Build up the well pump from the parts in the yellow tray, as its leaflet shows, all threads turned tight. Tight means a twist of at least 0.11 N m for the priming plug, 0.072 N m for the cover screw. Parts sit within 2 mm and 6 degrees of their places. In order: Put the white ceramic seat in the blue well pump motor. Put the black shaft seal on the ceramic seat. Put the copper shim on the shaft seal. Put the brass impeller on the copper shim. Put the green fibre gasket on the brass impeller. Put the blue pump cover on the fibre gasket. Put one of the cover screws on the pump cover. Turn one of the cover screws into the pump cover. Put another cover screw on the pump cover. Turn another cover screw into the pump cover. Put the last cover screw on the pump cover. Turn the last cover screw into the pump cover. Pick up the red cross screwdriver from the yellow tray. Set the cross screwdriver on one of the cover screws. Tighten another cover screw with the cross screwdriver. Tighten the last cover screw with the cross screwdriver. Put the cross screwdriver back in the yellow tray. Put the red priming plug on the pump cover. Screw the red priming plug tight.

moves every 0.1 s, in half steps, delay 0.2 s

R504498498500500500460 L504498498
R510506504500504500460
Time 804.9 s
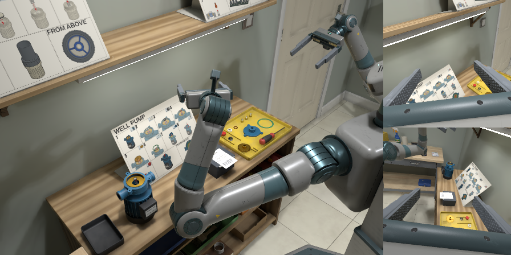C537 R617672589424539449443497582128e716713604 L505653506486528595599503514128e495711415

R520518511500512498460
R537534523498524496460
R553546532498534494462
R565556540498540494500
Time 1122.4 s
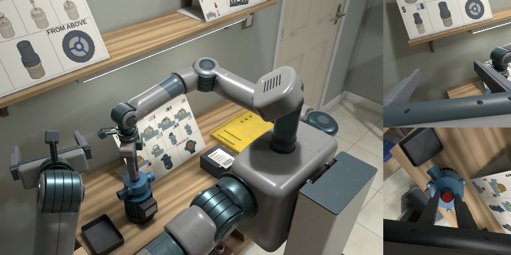C537 R444731479500600500502500600030e512655529 L410637414456528585589503545128e430695325

hold
R504498500500506502500
R504498500500540502500
R504498500500578500492
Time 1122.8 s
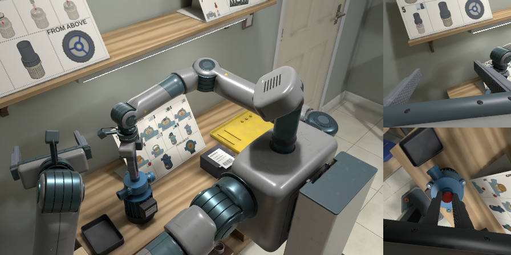C537 R444731479500600500502500600025e512655529 L410637414456528585589503545128e430695325

R504498500500606500500
R504498500500616500500
R504498500500620500500e497472484
R504498500500620500500
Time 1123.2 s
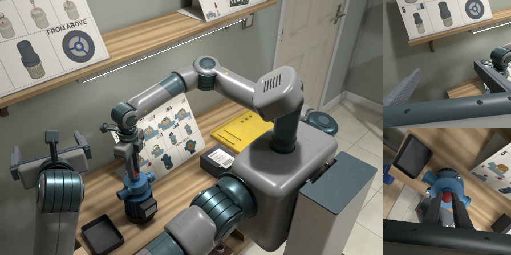C537 R444731479500600500544500590025e513653529 L410637414456528585589503545128e430695325

R504498500500620500500
R504496500500620500500
R504496500500622500500
R504496500500622500500
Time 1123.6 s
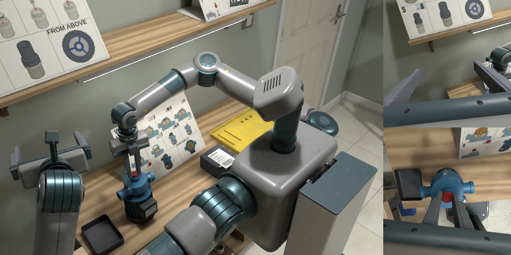C537 R444731479500600500592500539025e513648527 L410637414456528585589503545128e430695325

R504496500500622500500
R504496500500614500500
R504496500500582500500
R504496500502546500500
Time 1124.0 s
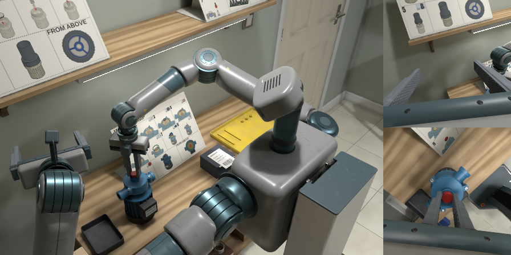C537 R444731479500600500595500470025e513643525 L410637414456528585589503545128e430695325

hold
R504496500500506500500
hold
hold
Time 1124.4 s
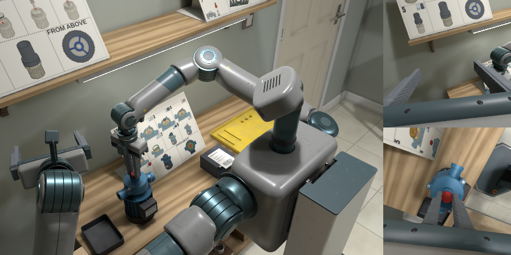C537 R444731479500600501584500445025e513641523 L409637414456528585589503545128e430695325

R504496500500500500510
hold
hold
hold
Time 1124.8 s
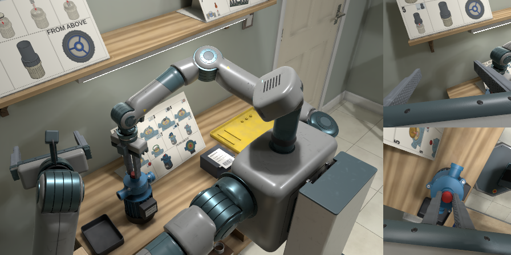C537 R444731479500600500584500445035e513641523 L410637414456528585589503545128e430695325

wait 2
R504492500
R504486500
R504482500
R504482500500500502526
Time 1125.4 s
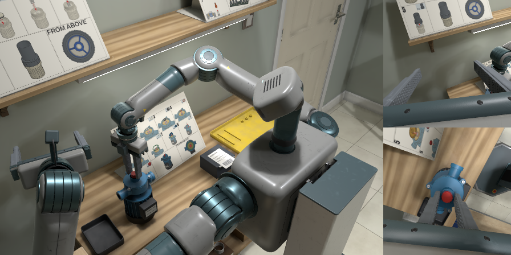C537 R444731479500600500584500445035e513640523 L410637414456528585589503545128e430695325

R506484500498500506500
R512488500496498510500
R518490499495478518500
R524488499495454524500
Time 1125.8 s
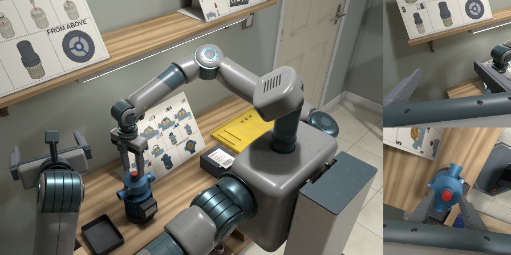C537 R444728479499600500584501445061e514639524 L410637414456528585589503545128e430695325

R528486497497428532500
R530484497501412536500
R532484497507400540500
R532484497515392542500
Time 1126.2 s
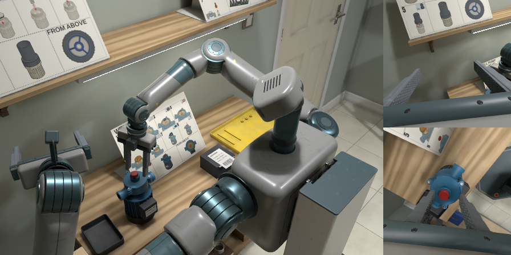C537 R447726479487599496593511465061e521637532 L410637414456528585589503545128e430695325

R532482497521388543500
R532482497527388545500
R532482497536388549500e560510556
R534482497540390551500e558508548
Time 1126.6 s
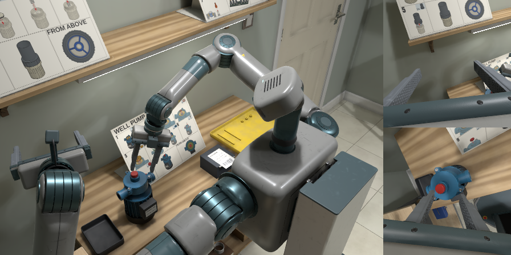C537 R452724478468594488591534525061e532638545 L410637414456528585589503545128e430695325

R534480497546394553500e557504544
R534480497550398554500e557502540
R534480497552406554500e555504538
R534480497552414554500e553508534
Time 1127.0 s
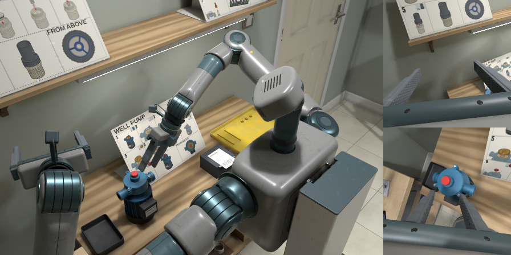C537 R457721478451585481543542580061e542639554 L410637414456528585589503545128e430695325

R532482499552424552500e547510531
R528484499548434549500e541512527
R522486497533456535500e531518525
R516488497515478522500e521524519
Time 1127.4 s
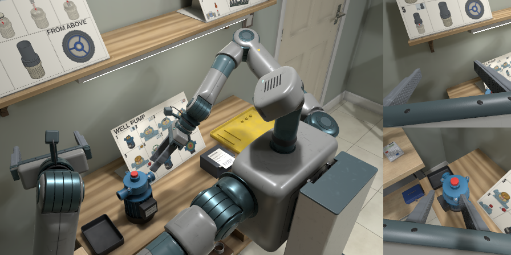C537 R462718478436573476484518597061e551640560 L410637414456528585589503545128e430695325

R510492500504494512500e512520514
hold
hold
hold
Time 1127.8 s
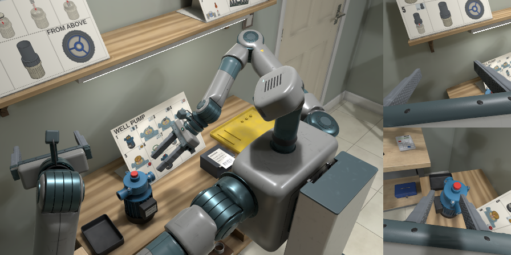C537 R465716478429565472464500593061e556643564 L410637414456528585589503545128e430695325

hold
hold
hold
hold
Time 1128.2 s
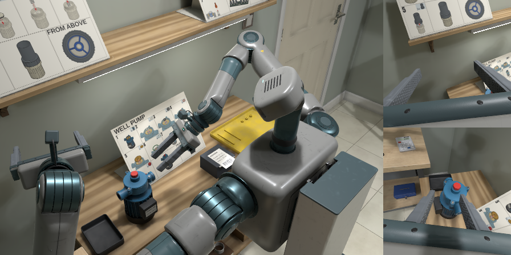C537 R465716478429564472464500593061e556644564 L410637414456528585589503545128e430695325

hold
hold
hold
hold
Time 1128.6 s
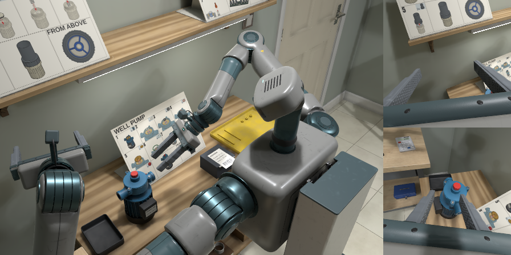C537 R465716478429564472464500593061e556644564 L410637414456528585589503545128e430695325

done
